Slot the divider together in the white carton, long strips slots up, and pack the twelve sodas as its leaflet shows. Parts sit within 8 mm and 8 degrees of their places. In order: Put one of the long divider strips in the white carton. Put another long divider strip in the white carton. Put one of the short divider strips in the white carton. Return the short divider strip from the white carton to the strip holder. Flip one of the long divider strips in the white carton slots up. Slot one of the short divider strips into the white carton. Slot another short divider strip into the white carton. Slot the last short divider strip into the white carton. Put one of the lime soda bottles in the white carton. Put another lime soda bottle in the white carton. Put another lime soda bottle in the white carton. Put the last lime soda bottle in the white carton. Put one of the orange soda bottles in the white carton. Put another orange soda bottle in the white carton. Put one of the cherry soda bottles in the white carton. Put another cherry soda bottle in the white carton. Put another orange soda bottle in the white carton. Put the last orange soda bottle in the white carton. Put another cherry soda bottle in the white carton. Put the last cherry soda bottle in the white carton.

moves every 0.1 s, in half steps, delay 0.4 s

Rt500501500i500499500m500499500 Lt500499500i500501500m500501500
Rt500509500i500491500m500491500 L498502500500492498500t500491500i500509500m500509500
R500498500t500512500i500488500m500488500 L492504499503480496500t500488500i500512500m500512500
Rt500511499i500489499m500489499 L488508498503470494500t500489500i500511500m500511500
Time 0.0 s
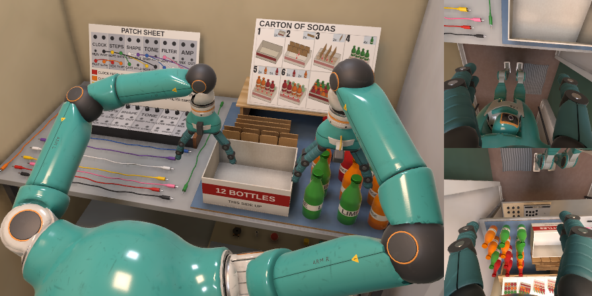C539 R555651410500600499402500522126t500425646i512574647m488574647e566621342 L487680464500600500597500478126t500575645i512426647m488426647e414637466

R500496500t500508499i500490499m500490499 L488508498503466494500t500492500i500511500m500511500
R500498500t500506500i500489500m500489500 L488508498503466494500t500493500i500511500m500511500
Rt500506500i500488500m500488500 L491508496505466495500t500494500i500511500m500511500
Rt500506500i500488500m500488500 L490508498505464495500t500494500i500511500m500511500
Rt500507500i500488500m500488500 L488508498503464494500t500494500i500511500m500511500
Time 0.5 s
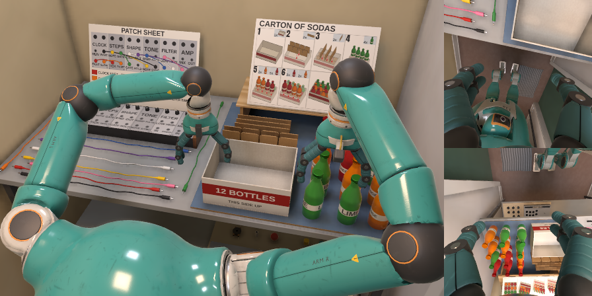C539 R555651410500600499402500522103t500439645i512559647m488559647e566621342 L485682464504600503600496498104t500561646i512440647m488440647e409637466

Rt500508500i500488500m500488500 L488508498503466492500t500493500i500511500m500511500
Rt500509500i500488500m500488500 L489508496503466494500t500492500i500511500m500511500
Rt500509500i500488500m500488500 L489508496503466494500t500491500i500505500m500505500
Rt500509500i500488500m500488500 L488510498505466495500t500491500i500505500m500505500
Rt500509500i500488500m500488500 L488510498505464495500t500491500i500504500m500504500
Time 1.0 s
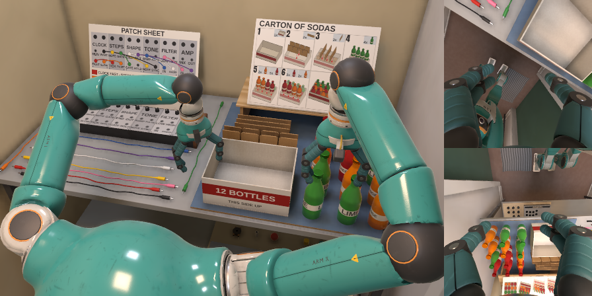C539 R555651410500600499402500522075t500449646i512541647m488541647e566620342 L482684463508599509595490530077t500552646i512457647m488457647e404635466

Rt500511500i500488500m500488500 L488508498503464492500t500490500
Rt500512500i500488500m500488500 L490508498503466492500t500492499i500508499m500508499
Rt500512500i500495500m500495500 L491508496503466494500t500497500i500501500m500501500
Rt500512500i500495500m500495500 L489508496503466494500t500499500
Rt500513500i500497500m500497500 L488508498503466494500i500498500m500498500e491486492
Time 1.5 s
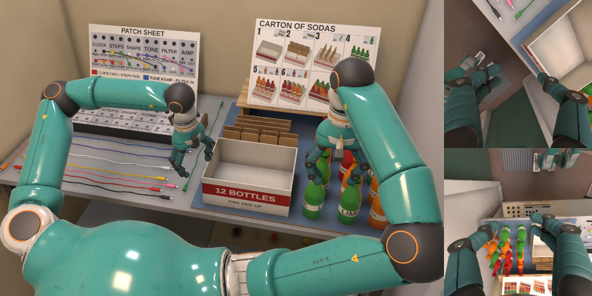C539 R555651410499600499402500522043t500463646i512523647m488523647e566620342 L479686462510598515579483559055t500538646i512466647m488466647e400634466

Rt500503499i500496499m500496499 L488508498503464494500
Rt500513495i500488496m500488496 L491508496505464495500
Rt500504499i500498499m500498499 L490508498505466495500
Rt500512496i500493497m500493497 L488508498503466494500
Rt500498502i500505502m500505502 L488508498503466494500
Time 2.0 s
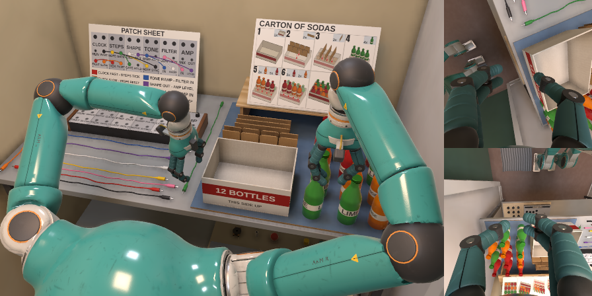C539 R555651410500600499402500522017t500480645i512514646m488514646e566621342 L476689462509597522551476583050t500534646i512467647m488467647e397631464

Rt500501500i500500501m500500501 L491508496503468494500
Rt500495503i500506502m500506502 L494506497503478496500
hold
Ri500503501m500503501
L500500500500500500500
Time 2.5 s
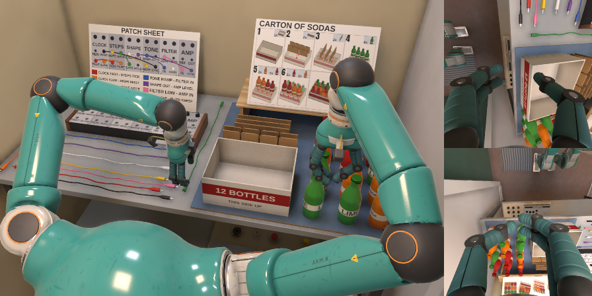C539 R555650410500600499402500522007t500487644i512511646m488511646e566621342 L473691461506596528522471593050t500534646i512467647m488467647e397629463

hold
hold
B504502499
B516506498
L499500504 B530510497
B543514495
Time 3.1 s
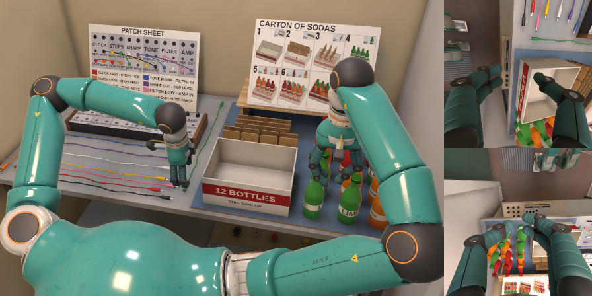C539 R555651410500600499402500522013t500484645i512514647m488514647e566621342 L473691461506596528520471594050t500534646i512467647m488467647e397629463

L500504510 B550517494
B552518493
B547517494
B539514495
B526509497
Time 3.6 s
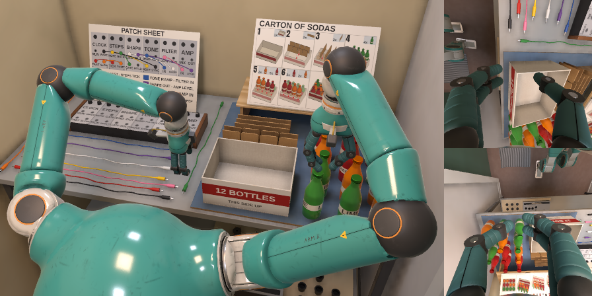C539 R554651427499600499403500524013t500484645i512514647m488514647e564621358 L473691479506596528522471593050t500534646i512467647m488467647e397628482

B511504499
hold
hold
hold
hold
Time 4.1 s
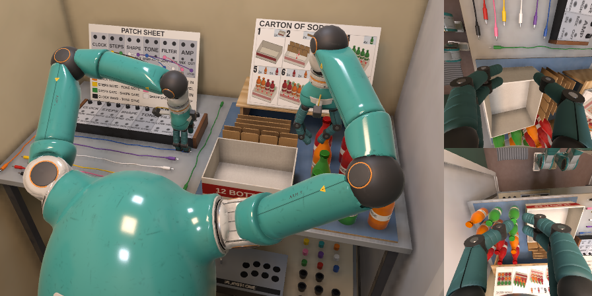C539 R553651446499600499403500525013t500484645i512514647m488514647e561621376 L472691499507596528523471593050t500534646i512467647m488467647e396629502

hold
hold
hold
hold
R506502503502498502500
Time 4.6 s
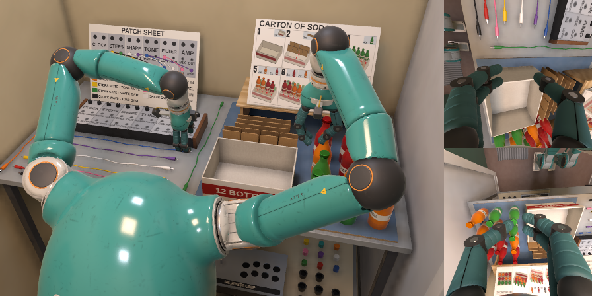C539 R553651444500600499403500525013t500484645i512514647m488514647e562621375 L472691498507596528523471593050t500534646i512467647m488467647e396629502

R511506506503496505500
R521508510505494507500
R530514515508490512500
R535518520510486514500e531532506
R540526527512484514500
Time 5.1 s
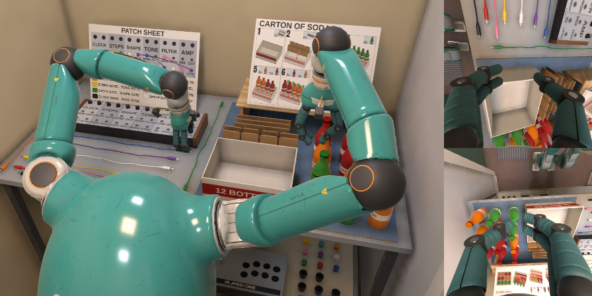C539 R554651445498600500403498523013t500484645i512514647m488514647e563622376 L472691497507596528523471593050t500534646i512467647m488467647e396629502

R543534534513480517500
R543542544513476519500e546552528
R541548554513474517500e548558539
R535556563514470515500e544556549
R526562572514466513500e540554558
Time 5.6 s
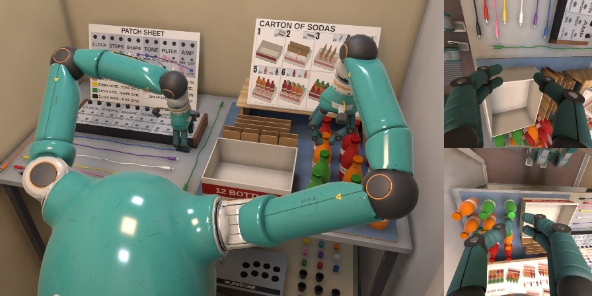C539 R564658453481598510402481506013t500484645i512514647m488514647e572631378 L472691497507596528523471593050t500534646i512467647m488467647e396629502

R516566582512462510500e536554571
R505568588513460506500e526546580
R492570592512458502500e517538584
R479566594511454496500e508526593
R471560594510454492500e498514593
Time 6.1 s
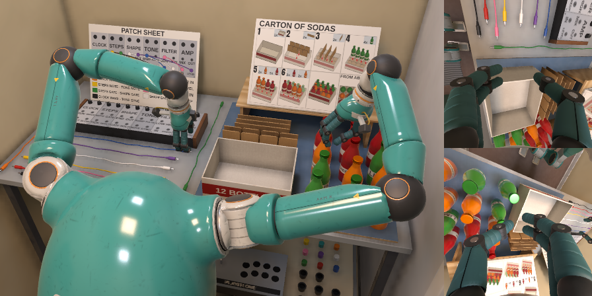C539 R571673470465593513408469476013t500484645i512514647m488514647e584647394 L472691497507596528523471593050t500534646i512467647m488467647e396628502

R465556591508454489500e489508596
R462548587507454485500e481502596
R461540580507454481500e474494589
R463532571508456479500e468480576
R466524563506460477500e465478569
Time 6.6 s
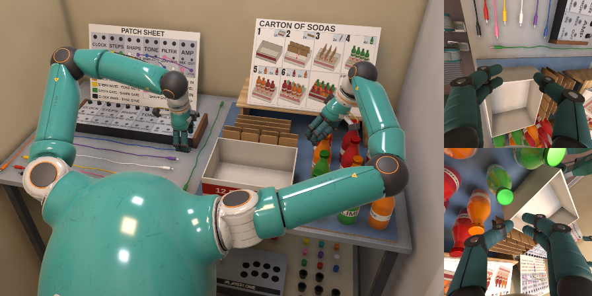C539 R565690495464593505427475437013t500484645i512514647m488514647e585654419 L472691497507596528523471593050t500534646i512467647m488467647e396628502

R472514556504462476500e462478562
R477508549504466478500e462472552
R482504542504472478500e467476539
R486496534504476480500e470478531
R490498525503480484500e476480522
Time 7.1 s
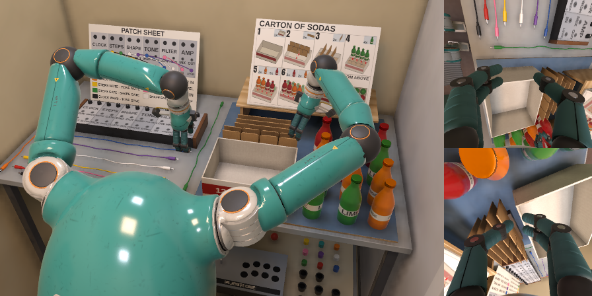C539 R556699514482598498456491411013t500484645i512514647m488514647e576649441 L472691497507596528523471593050t500534646i512467647m488467647e396628502

R495498519502486488500e481484515
R498498512501494494500
R497500504500498498500
hold
hold
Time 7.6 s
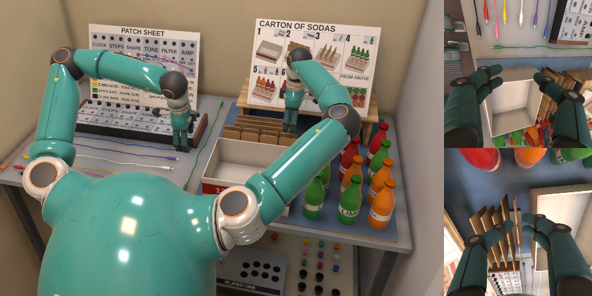C539 R553699523499600499475499403013t500484645i512514647m488514647e568643450 L472691497507596528523471593050t500534646i512467647m488467647e396629502

hold
R500512498
R500526498500498500500
R500534498
R500538498
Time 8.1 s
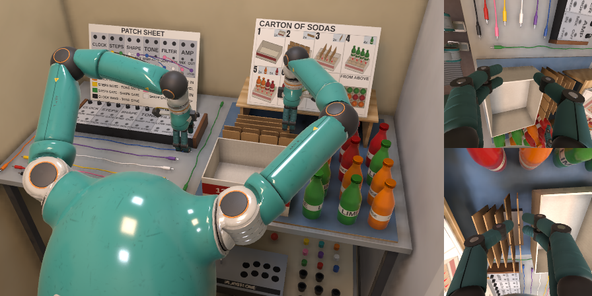C539 R552699523500600499476499403013t500484645i512514647m488514647e567643450 L472691497507596528523471593050t500534646i512467647m488467647e396629502

R498536498
R498532498
R500526498
R500522498
R500514500
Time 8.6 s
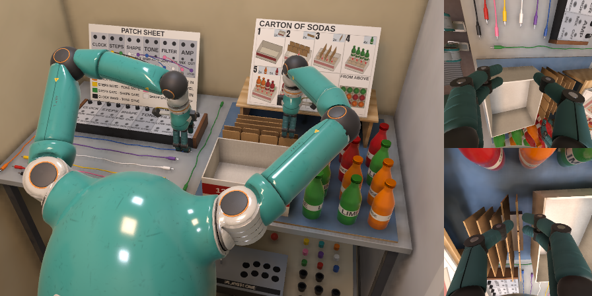C539 R552708522500600499477499403013t500484645i512514647m488514647e569647450 L472691497507596528523471593050t500534646i512467647m488467647e396629502

hold
hold
hold
Rt500505500i500495500m500495500
hold
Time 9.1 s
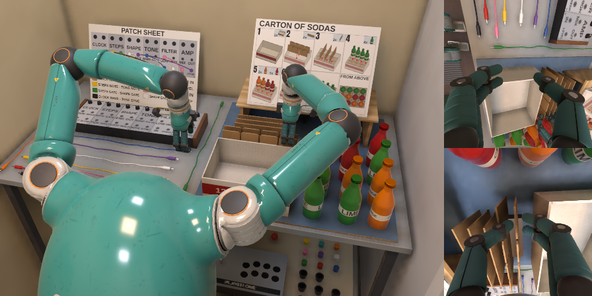C539 R552712522500600499477499403013t500484645i512514647m488514647e570648450 L472691497507596528523471593050t500534646i512467647m488467647e396629502

Rt500505500i500495500m500495500
Rt500505500i500495500m500495500
Rt500505500i500495500m500495500
Rt500503500i500497500m500497500
Rt500507496i500494497m500494497
Rt500515492i500488494m500488494
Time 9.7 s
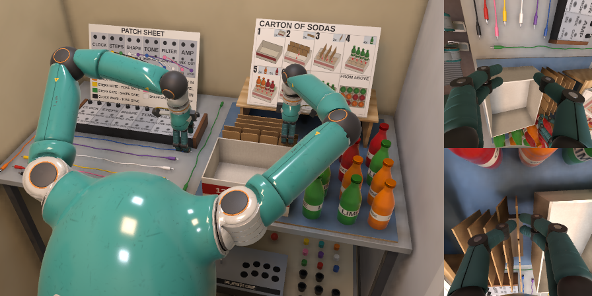C539 R552712522500600499477499403002t500490646i512509647m488509647e570648450 L472691497507596528523471593050t500534646i512467647m488467647e396629502

Rt500520488i500484491m500484491
Ri500485492m500485492
R500492500t500520489i500484492m500484492 L500506500
R500476500 L500516498
R500458500 L501530496500498500500
R500444498 L499546494
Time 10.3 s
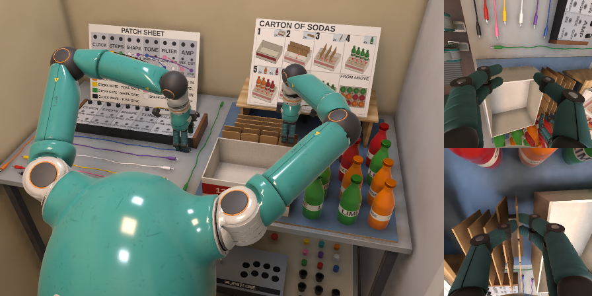C539 R552712522500600499477499403000t500492645i512507646m488507646e570648450 L472691497507596528523471593050t500534646i512467647m488467647e396629502

R498430498498498500500 L499548494500498500500
R496412497e482462501 L501536494
R493408481498500498500 L501522496
R488420453496500497500
R482444428
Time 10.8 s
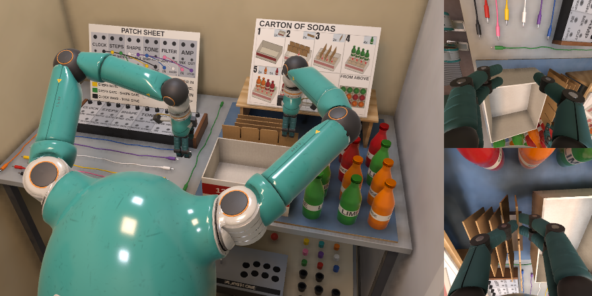C539 R552702522500600499477499403000t500492645i512507646m488507646e568644450 L472699496506596528522471593050t500534646i512467647m488467647e398632504

R477470413496500499500
R475486404
R473490402496500499500
R473492402496500499500
R473492404e521498437
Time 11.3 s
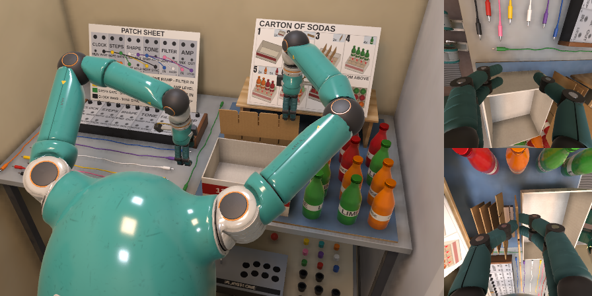C539 R549682510501600497478498403000t500492645i512507646m488507646e571636440 L472703496507596528522471593050t500534646i512467647m488467647e399633504

R479500423496500501500e515498450
R486514453
R494518479
R497510493498500500500
hold
